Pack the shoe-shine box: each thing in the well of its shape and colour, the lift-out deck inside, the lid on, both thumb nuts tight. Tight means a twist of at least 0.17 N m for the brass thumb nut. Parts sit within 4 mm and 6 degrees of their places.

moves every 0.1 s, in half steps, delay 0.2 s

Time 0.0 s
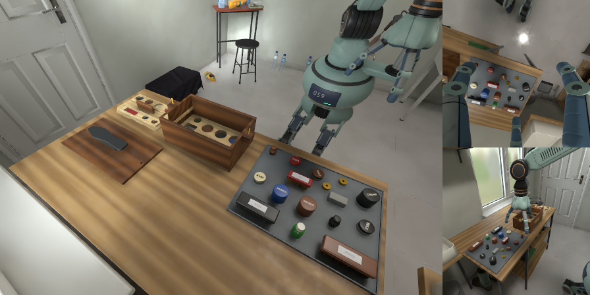C547 R606563370500600500573500432142t500418647i571541647m429541647e628470449

hold
B503498502
B512493507
B524485514
B536479520
B545474525
B551470529
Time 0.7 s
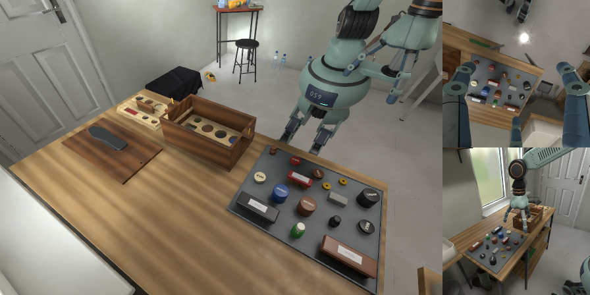C547 R601563367500600500576500434142t500418647i571541647m429541647e619470446

B553469530
B552469529
B549471528
B542476524
B533481519
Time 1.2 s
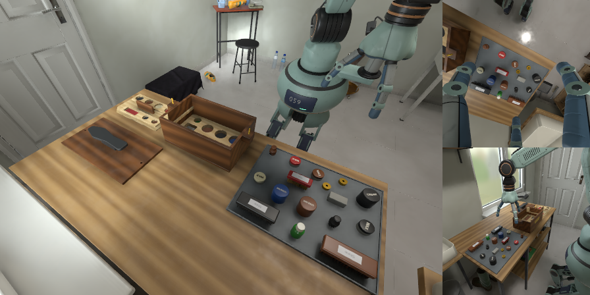C547 R581563353500600500582500443142t500418647i571541647m429541647e592470433

B521487513
B510494506
hold
hold
hold
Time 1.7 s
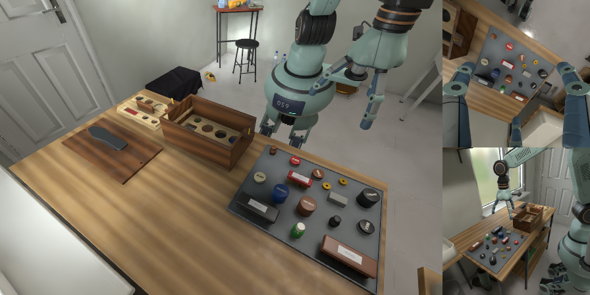C547 R575563347500600500585500447142t500418647i571541647m429541647e582470428

hold
hold
hold
hold
R505512490500514500500t500509500i492495500m508495500
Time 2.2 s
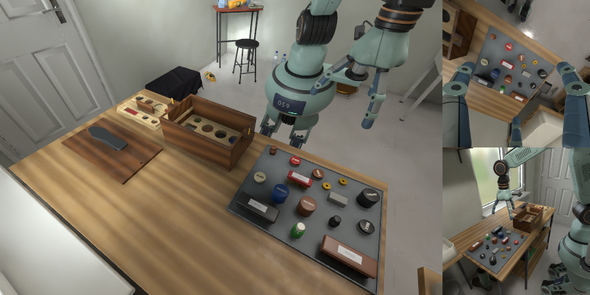C547 R576563347500600500584500446142t500418647i571541647m429541647e582470428

R507526481500530500500t500512500i490494500m510494500
R510532475501536502500t500511500i490495500m509495500
R511530477501536502500t500508499i491495499m509495499
R510530478498536501500t500506500i491495500m509495500
R510532478498536501500t500505500i491494500m509495500
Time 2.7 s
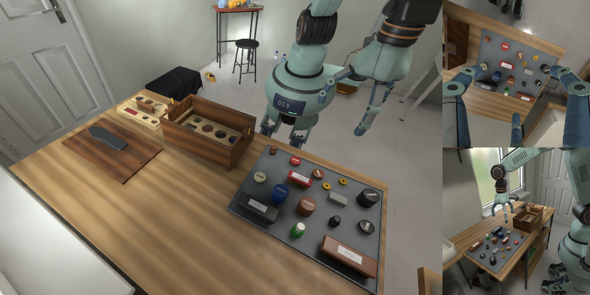C547 R578569342499600501569501428120t500432647i559534647m441534647e583472422

R511530477500536500500t500506500i490494500m510494500
R510530475500536500500t500507500i490494500m510494500
R510532475500536503500t500508500i490495500m510494500
R511532477500536503500t500508500i490494500m510494500
R510530478498536501500t500508500i496498500m504498500
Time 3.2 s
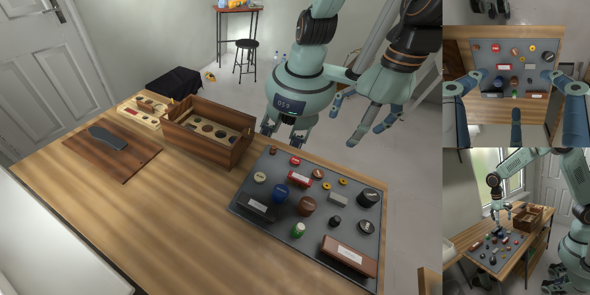C547 R580578336498600501540502409090t500442647i544525647m456525647e583477413

R509530476498536501500t500508500i496497500m504498500
R509532476498536501500t500508500m503499500
R511532477498536501500t500502499i496498499m504498499
R511532477498536501500t500511498i484491496m516490496
R511532477498536501500t500503499i496498499m504498499
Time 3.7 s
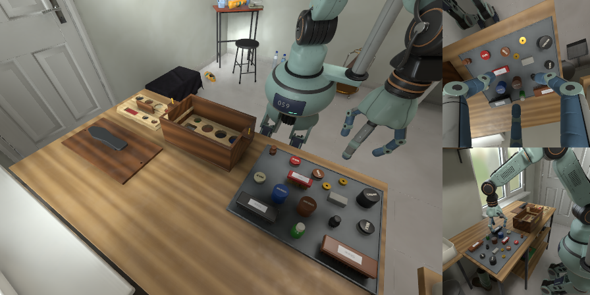C547 R583586330497600502507502400072t500453647i537521647m463522647e584482405

R509532476498536501500t500513498i488493497m512493497
R510536478498536501500t500499501i508505502m492505502
R511542477498536501500
R511546477500536503500
R510556475500536503500
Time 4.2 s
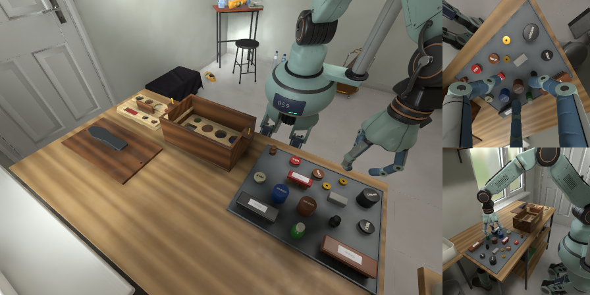C547 R586596323497600502473501404061t500460646i533519646m467519646e586489397

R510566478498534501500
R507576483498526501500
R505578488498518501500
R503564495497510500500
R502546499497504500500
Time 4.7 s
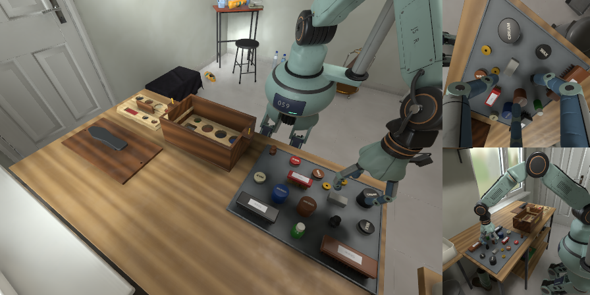C547 R588614318495600504448501415068t500458646i537521647m463521647e588501386

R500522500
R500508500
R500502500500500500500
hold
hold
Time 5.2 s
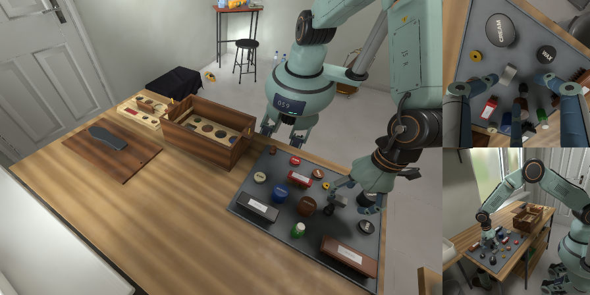C547 R588621318496600503446500416068t500458646i537521647m463521647e588504384

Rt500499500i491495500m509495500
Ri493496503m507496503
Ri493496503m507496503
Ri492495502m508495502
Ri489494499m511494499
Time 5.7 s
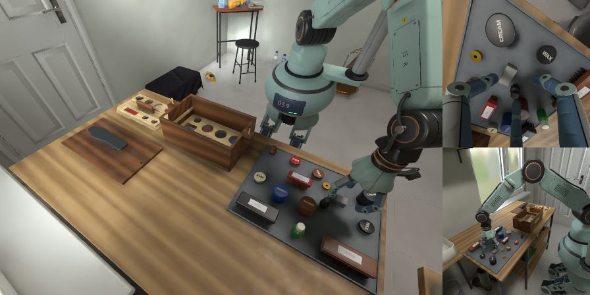C547 R588621318496600503446500416059t500457646i530518649m470518649e588504384

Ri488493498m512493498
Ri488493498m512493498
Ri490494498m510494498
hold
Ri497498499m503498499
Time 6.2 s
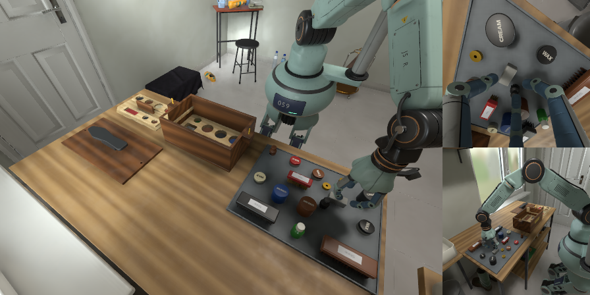C547 R588621318496600503446500416035t500457646i515509648m485509648e588504384

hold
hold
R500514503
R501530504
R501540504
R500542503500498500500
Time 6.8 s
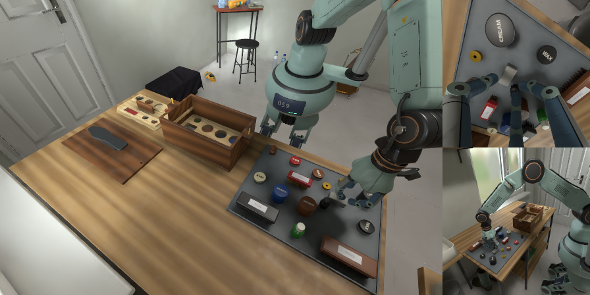C547 R588623318496600503446500416031t500457646i512507647m488507647e588506383

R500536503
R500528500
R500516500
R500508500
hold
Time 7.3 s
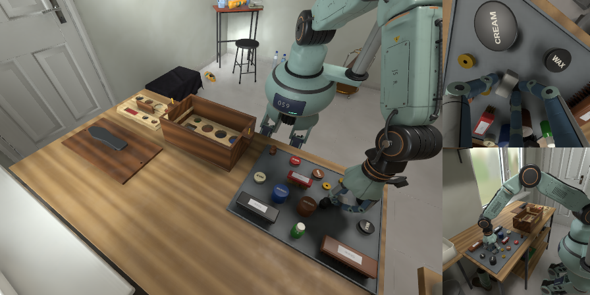C547 R588632319495600503447500415030t500457646i512507647m489506646e588510380

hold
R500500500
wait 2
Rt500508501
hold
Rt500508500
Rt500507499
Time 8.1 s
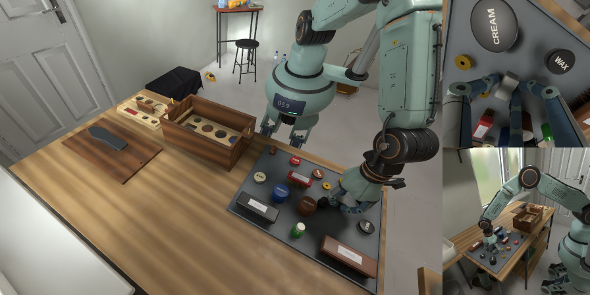C547 R588632319496600503447500415026t500463647i512507647m489507646e588510380

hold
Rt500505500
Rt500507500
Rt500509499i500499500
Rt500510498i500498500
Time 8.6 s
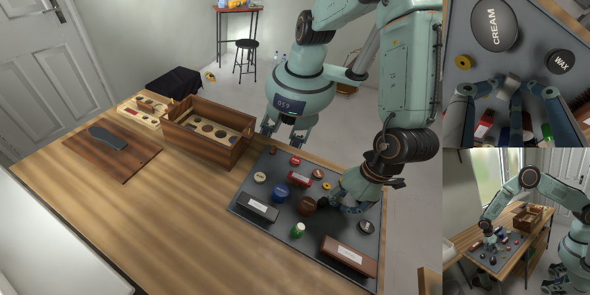C547 R588632319495600503447500415023t500468647i512508647m489507647e588510380

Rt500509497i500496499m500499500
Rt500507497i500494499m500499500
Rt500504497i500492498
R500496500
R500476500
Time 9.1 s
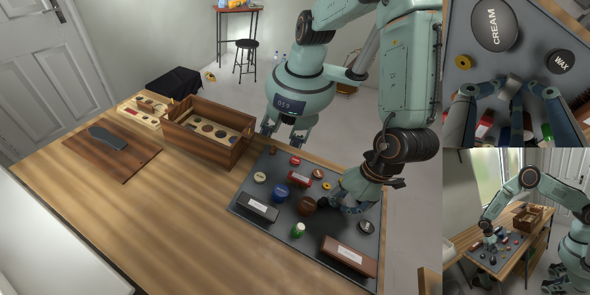C547 R588632319495600503447500415023t500471647i512508647m489509647e588510380

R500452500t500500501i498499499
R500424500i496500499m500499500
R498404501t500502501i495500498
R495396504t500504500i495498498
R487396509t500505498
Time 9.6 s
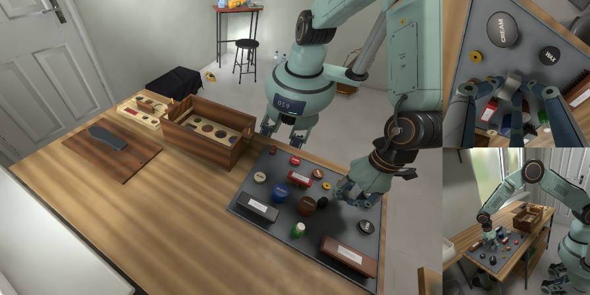C547 R588617319496600503447500415024t500468648i511508647m489509647e587501386

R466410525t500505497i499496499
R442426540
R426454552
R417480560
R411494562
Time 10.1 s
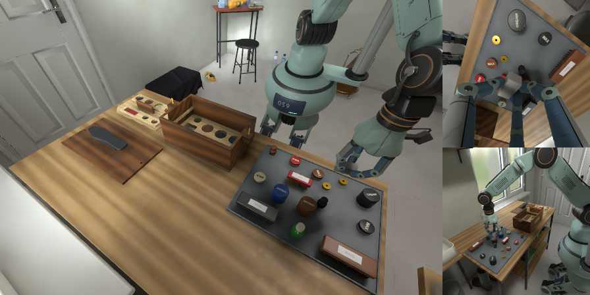C547 R577595327496600502447500415022t500470646i510508646m489509647e582487399

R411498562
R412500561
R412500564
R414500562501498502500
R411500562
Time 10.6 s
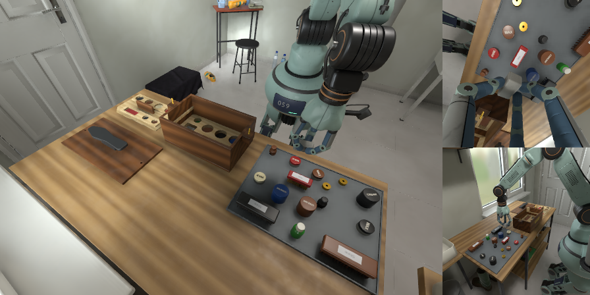C547 R553595344496600502447500415022t500470646i510508646m489509647e574480410

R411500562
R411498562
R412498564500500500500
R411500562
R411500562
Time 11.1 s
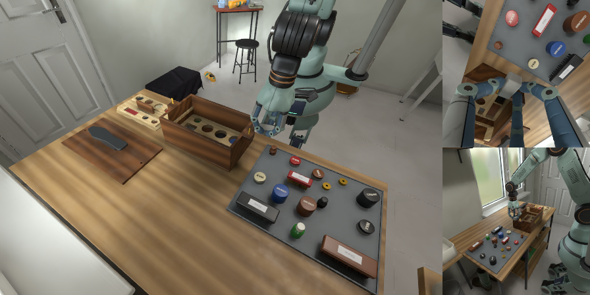C547 R529594361496600502448500415022t500470646i510508646m489509647e566478418

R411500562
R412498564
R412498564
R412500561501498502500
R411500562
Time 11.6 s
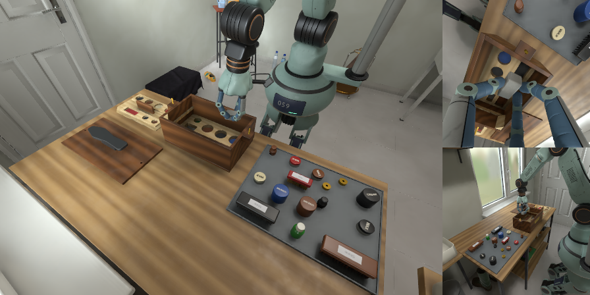C547 R505594378496600502448500415022t500470646i510508646m489509647e557478424

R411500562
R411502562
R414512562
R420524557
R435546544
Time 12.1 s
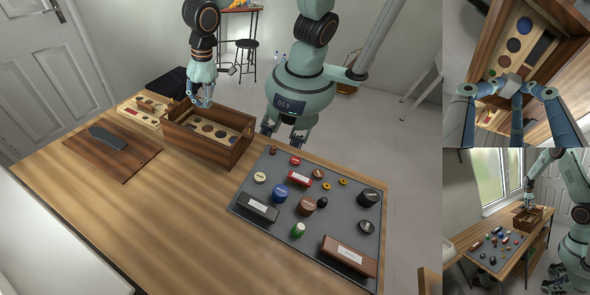C547 R481595396496600502448500414022t500470646i510508646m489509647e546482428

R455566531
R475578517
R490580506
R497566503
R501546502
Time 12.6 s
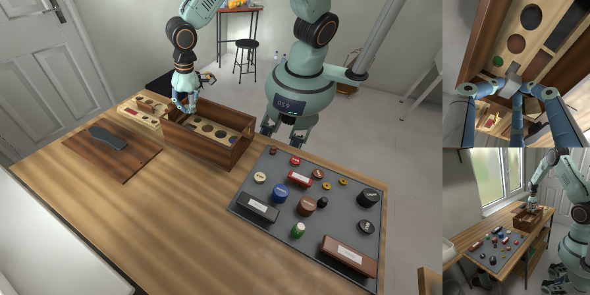C547 R470613403496600502448500414022t500470646i510508646m489509647e533492426

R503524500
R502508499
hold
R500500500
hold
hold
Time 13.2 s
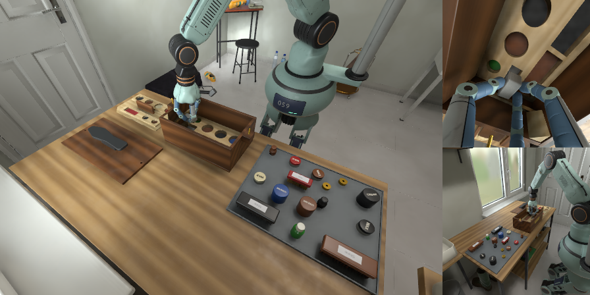C547 R470619403496600502448500414022t500470646i510508646m489509647e530496425

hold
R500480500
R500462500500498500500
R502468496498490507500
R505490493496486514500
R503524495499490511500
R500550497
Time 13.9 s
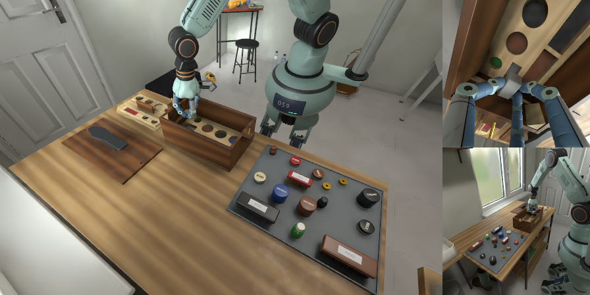C547 R470614403492600501452497412022t500470646i510508646m489509647e534491426

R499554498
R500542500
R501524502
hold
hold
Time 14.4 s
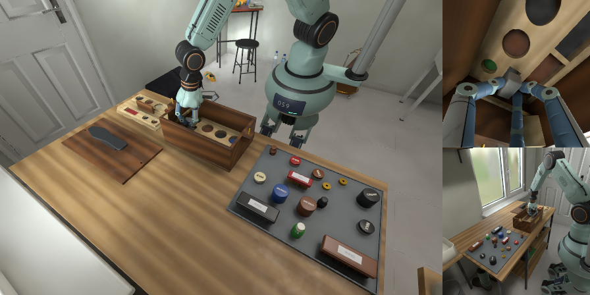C547 R470625402489599501455496411022t500470646i510508646m489509647e530497423

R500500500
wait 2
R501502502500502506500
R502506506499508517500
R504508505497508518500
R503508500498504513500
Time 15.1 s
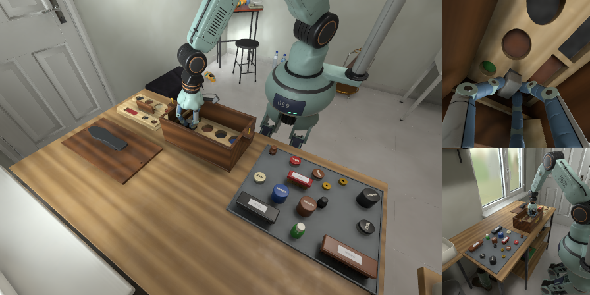C547 R470626403483599501453493412022t500470646i510508646m489509647e531496423

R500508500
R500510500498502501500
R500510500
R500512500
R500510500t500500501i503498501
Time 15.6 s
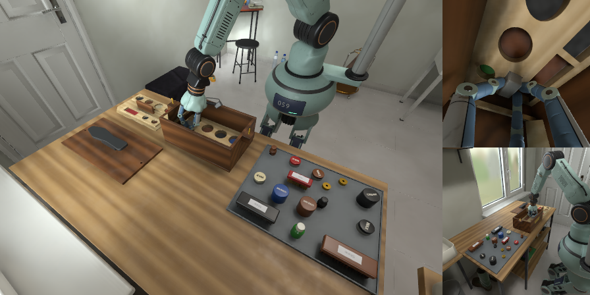C547 R470628403477597500451489413022t500470646i510508646m489509647e531496423

Ri505496501
R500500500t500501501i506496501
Rt500501501i505495500
Ri503495499
Ri501494498
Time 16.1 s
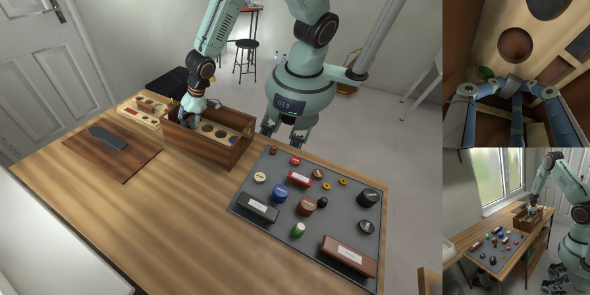C547 R470629403477597500451489413025t500469647i514507648m489509647e531497422

hold
hold
R501504502t500492500i504502500m495500500
Rt500493499
Ri504502499
R501502502t500492500i504502500m496502500
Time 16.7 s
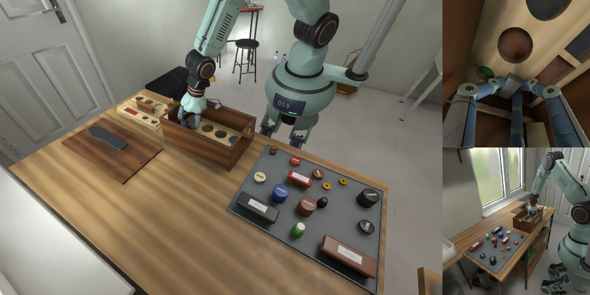C547 R470629403477597500451489413028t500467647i516508647m487509647e531497422

Rt500489500i502501500m497502499
Rt500487501i501501501m497502499
Rt500486501m496502499
Rt500490501m495503500
Rt500502501
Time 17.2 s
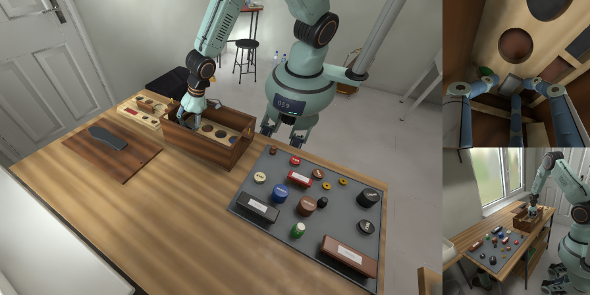C547 R471629403477597500451489413043t500455647i520510647m482510646e531497422

Rt500508500
Rt500509500i500501500
Ri499501499
R500496500t500505499
R499476498t500506499
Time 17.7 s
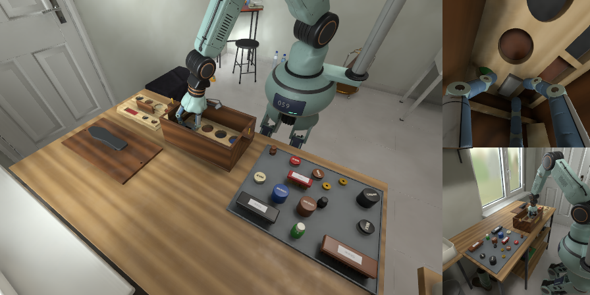C547 R471629403477597500451489413045t500457647i519511647m477513646e531497422

R499450496501500502500i501500500
R502442496t500502500
R503466497t500499500
Rt500498500
hold
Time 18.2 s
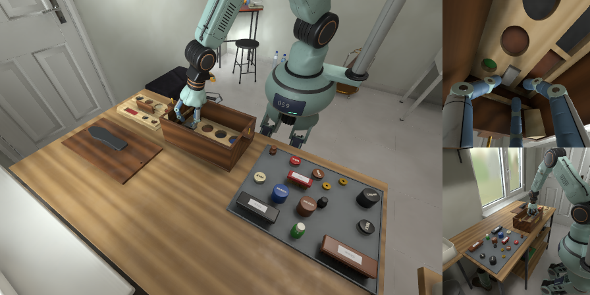C547 R471619403476597500451489413041t500462647i519511646m477513646e536491424

R500492500t500509500i502501500m502499500
R500470500t500512500
R502444499t500512500
R506420492500502500500t500501499i497499499m504498499
R516410478500504500500t500499500i500500501m501500500
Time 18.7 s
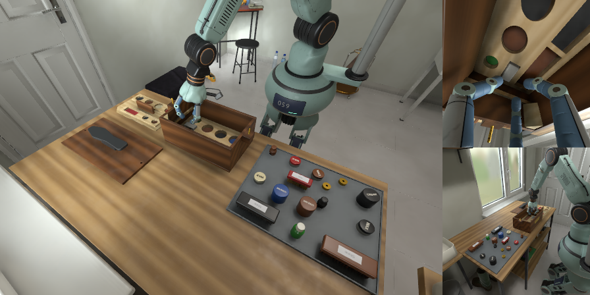C547 R471615402477597501452489413036t500470647i521512646m479512646e539488426

R537424454500508497500t500503499i497498499m503499499
R553450433500510497500t500510498i492495497m508495497
R560484420500512497500t500514495i486492492m514492493
R565506414502514496500t500498501i503502501m497501501
R567514412500514497500t500496502
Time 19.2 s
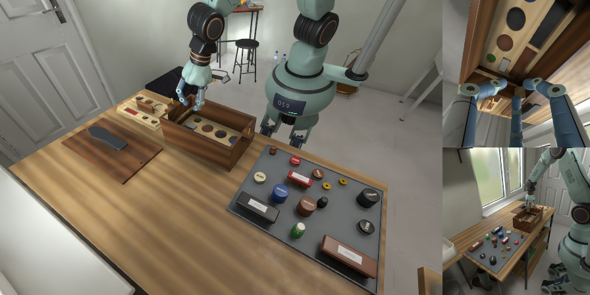C547 R480597391477597502446489416022t500478645i515509645m485509644e551480425

R567514412500514497500t500494503
R568516414499514496500t500499501m495503502
R568516414499514496500
R566516415500514497500
R568516414500514497500
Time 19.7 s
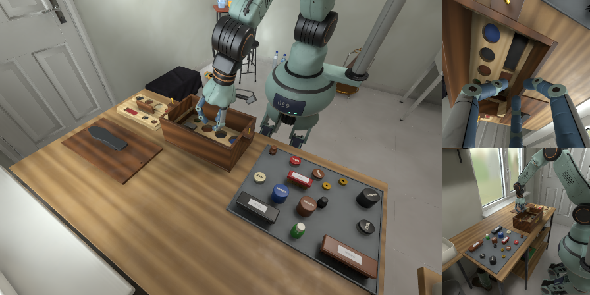C547 R498600367481598505435491425031t500476646i520512646m480512646e555485414

R568516414500514497500
R568516414500514497500
R568516414500514497500
R566516415500514497500
R566516415500514497500
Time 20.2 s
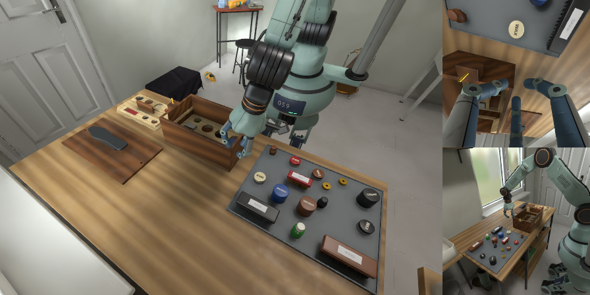C547 R516604344484598509425494434032t500476646i520512646m479512647e560494400

R566516415499512498500
R568516414499512498500
R568516414500514497500
R565516414500514497500
R564518415499514498500
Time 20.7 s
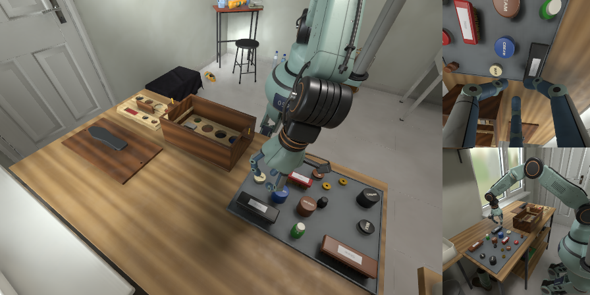C547 R535609320487598512417495444032t500476646i520512646m479512647e567508385

R563522420500514500500
R554530431502510499500
R532536458499506498500
R512536484
R502520496
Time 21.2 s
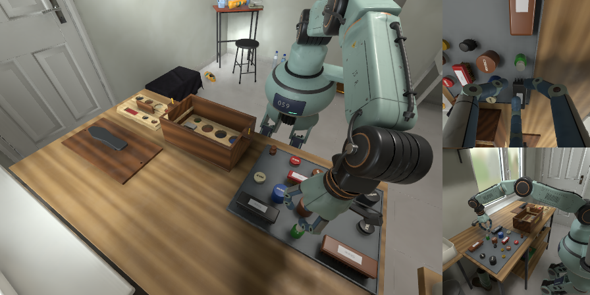C547 R551615300490598515411497454032t500476646i520512646m479512647e573531373

R499506498500500500500
hold
hold
hold
R501516502
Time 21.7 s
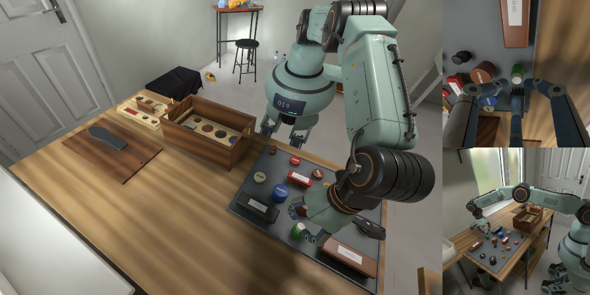C547 R551619299490598514411497455032t500476646i520512646m479512647e573533372

R501532502
R501536502
R500528500
R500514500
R500506500
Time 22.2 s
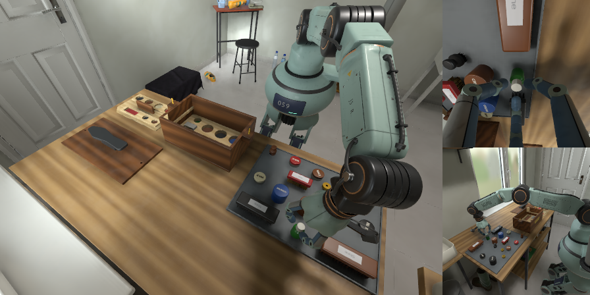C547 R552625299490598514411497455032t500476646i520512646m479512647e573536372

hold
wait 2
Rt500511500i492495500m509495500
Rt500503499i497498499m504498499
Rt500503500i497498500m503498500
Rt500504500i496498500m504497500
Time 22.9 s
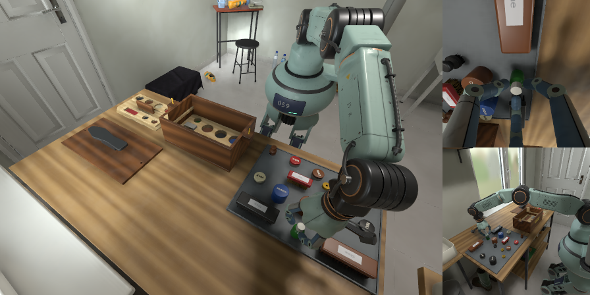C547 R552626299490598514411497455021t500482646i516509646m484509647e573537372

Rt500503501i497498501m503498501
Rt500504500i496498500m504498500
Rt500502499i496498498m504498498
Rt500507496i491495494m509495494
Rt500510494i487492491m513493491
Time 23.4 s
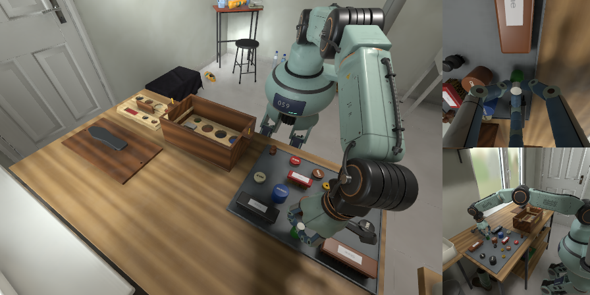C547 R552626299490598514411497455017t500483647i514508647m486508647e573537372

Rm512493493
Rt500506498i492495496m507496497
Rt500506498
hold
Rm508496496
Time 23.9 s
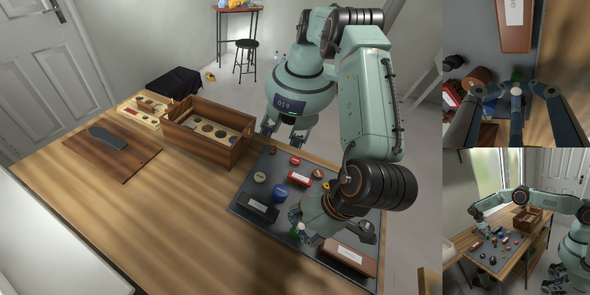C547 R552626299490598514411497455015t500484646i514508646m487507646e573537372

hold
R500488500
R500466500
R500436500
R500412500
R494402511
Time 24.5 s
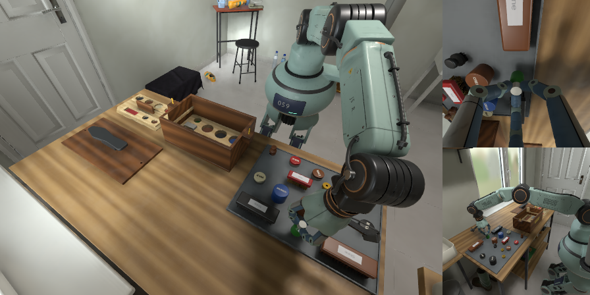C547 R552619299490598514411497455015t500484646i514508646m487507646e573533373

R483402526500504500500
R469416546502508499500
R455442566502512499500
R445468580502514499500t500507496i491494495
R441486587502514499500t500508496i490493494m509495495
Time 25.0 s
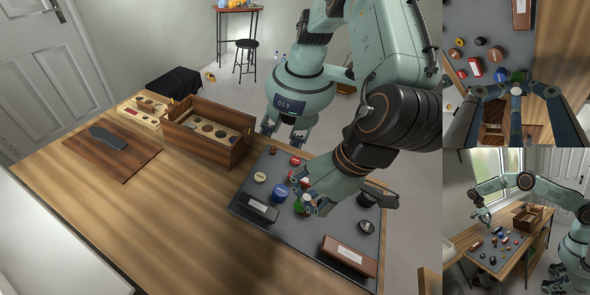C547 R545596309491599514409497460015t500484646i514508646m487507646e570512382

R439496591503516500500t500509495i488492493m510494494
R439500591503516500500m511494494
R440500590503516500500
R440498590503516500500t500509496
R441498587503514500500
